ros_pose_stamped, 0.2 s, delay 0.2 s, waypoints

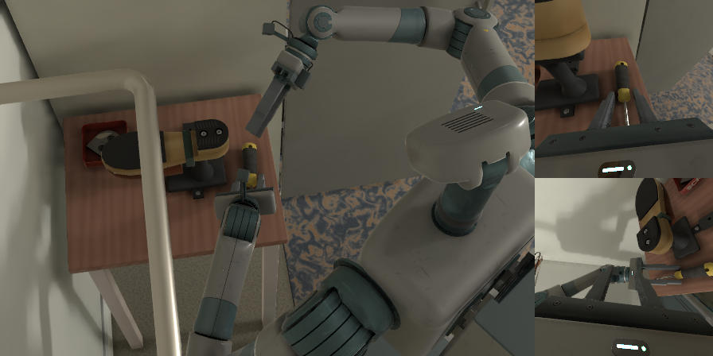R 522 -28 239, -20 88 -42, 20 -39 -90, 52. L 522 -11 23, 50 -55 -67, -63 -76 15, 42. Base. Camera -95 530 1586, 34 -33 -88, -68 -73 1
right_pose: {position: {x: 0.5218, y: -0.0277, z: 0.2387}, orientation: {x: -0.832, y: -0.142, z: 0.029, w: 0.536}}
right_gripper: {position: 0.0520}
left_pose: {position: {x: 0.5221, y: -0.0106, z: 0.0226}, orientation: {x: 0.869, y: -0.284, z: 0.351, w: 0.201}}
left_gripper: {position: 0.0420}
base: {forward: 0.0000, left: 0.0000, turn_left: 0.000}

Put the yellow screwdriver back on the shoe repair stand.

right_pose: {position: {x: 0.5219, y: -0.0280, z: 0.2388}, orientation: {x: -0.832, y: -0.142, z: 0.028, w: 0.536}}
left_pose: {position: {x: 0.5216, y: -0.0083, z: 0.0499}, orientation: {x: 0.869, y: -0.284, z: 0.352, w: 0.201}}
base: {forward: 0.0000, left: 0.0000, turn_left: -0.001}
